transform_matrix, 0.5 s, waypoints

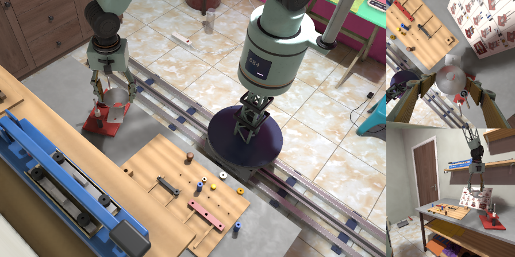R 771 -244 283, 0 2 -100, 63 -78 -1, 100. Camera 1284 482 1262, -49 -34 -80, -65 76 7
matrix: 0.777 0.630 -0.001 0.771 0.630 -0.777 0.015 -0.244 0.009 -0.012 -1.000 0.283; gripper: 0.100

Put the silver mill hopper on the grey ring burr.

matrix: 0.893 0.449 -0.003 0.743 0.449 -0.893 -0.004 -0.365 -0.004 0.002 -1.000 0.314; gripper: 0.091
